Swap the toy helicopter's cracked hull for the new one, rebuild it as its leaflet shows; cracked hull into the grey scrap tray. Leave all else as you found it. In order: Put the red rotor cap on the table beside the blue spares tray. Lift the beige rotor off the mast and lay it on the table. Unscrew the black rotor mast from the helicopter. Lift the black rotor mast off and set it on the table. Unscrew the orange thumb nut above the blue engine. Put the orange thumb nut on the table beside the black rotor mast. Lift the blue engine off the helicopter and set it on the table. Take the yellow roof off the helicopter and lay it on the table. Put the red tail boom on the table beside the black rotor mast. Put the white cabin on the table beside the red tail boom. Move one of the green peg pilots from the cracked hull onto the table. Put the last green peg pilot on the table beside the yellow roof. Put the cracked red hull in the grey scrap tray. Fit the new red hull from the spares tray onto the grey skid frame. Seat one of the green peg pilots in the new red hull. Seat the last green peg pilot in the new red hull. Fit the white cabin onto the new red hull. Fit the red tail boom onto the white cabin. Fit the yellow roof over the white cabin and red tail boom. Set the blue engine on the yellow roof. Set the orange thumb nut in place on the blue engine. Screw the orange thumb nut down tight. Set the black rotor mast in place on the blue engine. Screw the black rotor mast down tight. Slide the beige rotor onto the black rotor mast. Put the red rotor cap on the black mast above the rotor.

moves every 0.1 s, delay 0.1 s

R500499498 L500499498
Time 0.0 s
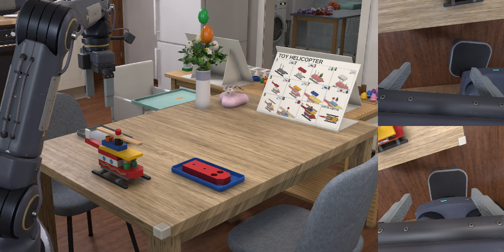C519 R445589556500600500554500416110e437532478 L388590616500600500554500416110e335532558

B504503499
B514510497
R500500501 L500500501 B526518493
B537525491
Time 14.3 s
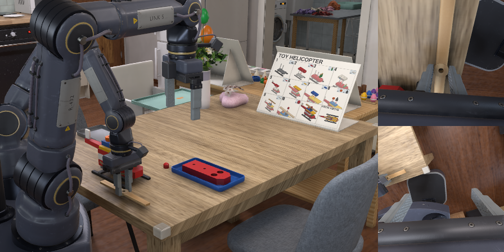C519 R498589530500600500550500413110e446531471 L453672590500600500430500429026e418545609

L499499500
L499500500
L499505500
L499509500500500500517
L500508500
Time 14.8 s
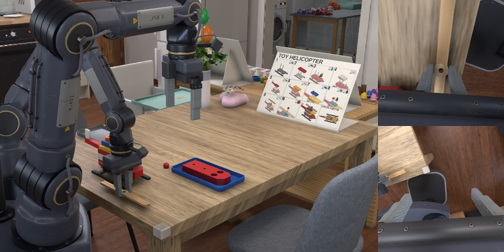C519 R498589530500600500550500413110e447531471 L453673590500600500430500429026e420546609

hold
hold
L499500499
hold
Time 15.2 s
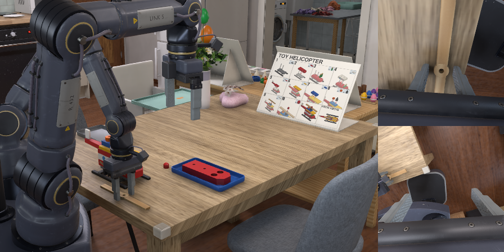C519 R498589530500600500550500413110e447531471 L453675590500600500430500429043e421546609

hold
hold
hold
L499494500
L499486501500501500500
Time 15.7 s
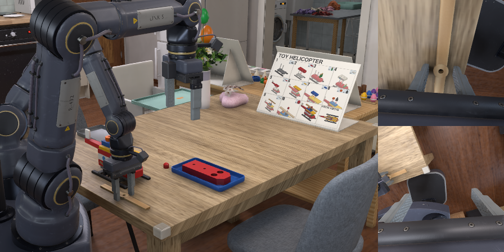C519 R498589530500600500550500413110e447531471 L453675590500600500430500429043e421547609

L498472505500510500500
L497461510500519500500
L495460517500520500500
L495465520500518500494
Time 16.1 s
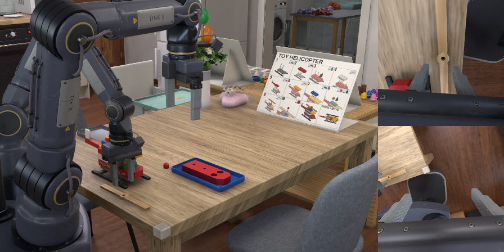C519 R498589530500600500550500413110e446531471 L452660595500600500416500445043e405541614

L496475518500521500500
L496482514500527500500
L496484514500533500500
L496482517500537500500
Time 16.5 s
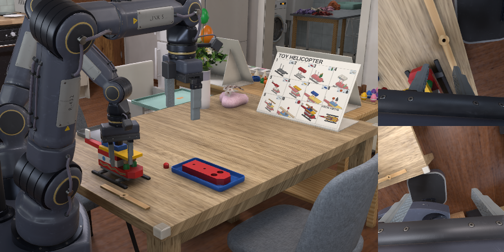C519 R498589530500600500550500413110e447531471 L450650602500600500402500482038e394539617

L495481520500534500500
L494478523501531500500
L493474528501532500500
L493471531500534500500
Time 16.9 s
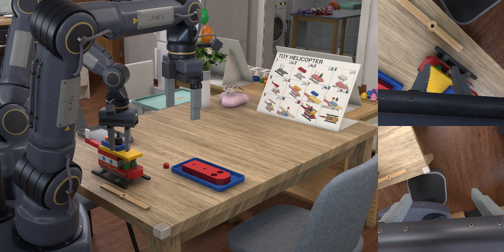C519 R498589530500600500550500413110e447531471 L448641612500600500405500532037e383537617

L494476526500531500500
L495483519500527500500
L496488514500529501500
L497489513500533500500
